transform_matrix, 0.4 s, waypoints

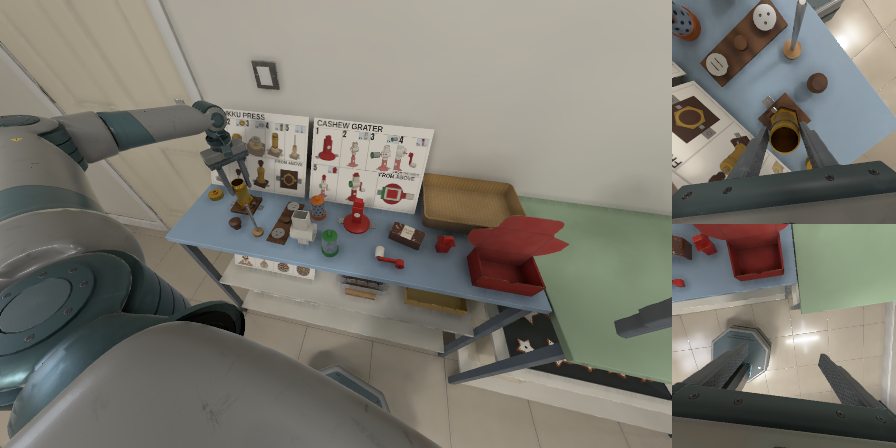R 416 -369 282, 0 0 -100, 0 -100 0, 128. L 506 650 95, 0 0 -100, -95 32 0, 56. Base. Head 29 50. Camera 122 38 640, 56 31 -77, 48 -88 0
right matrix: 1.000 0.000 -0.002 0.416 0.000 -1.000 -0.002 -0.369 -0.002 0.002 -1.000 0.282; gripper: 0.128
left matrix: -0.316 -0.949 0.001 0.506 -0.949 0.316 -0.003 0.650 0.002 -0.002 -1.000 0.095; gripper: 0.056
base: 0.000 0.000 0.000
head: 0.499 0.871

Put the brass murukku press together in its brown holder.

right matrix: 1.000 0.000 -0.001 0.416 0.000 -1.000 -0.001 -0.369 -0.001 0.001 -1.000 0.282
left matrix: 0.538 -0.843 0.003 0.507 -0.843 -0.538 -0.002 0.650 0.003 -0.001 -1.000 0.095; gripper: 0.051
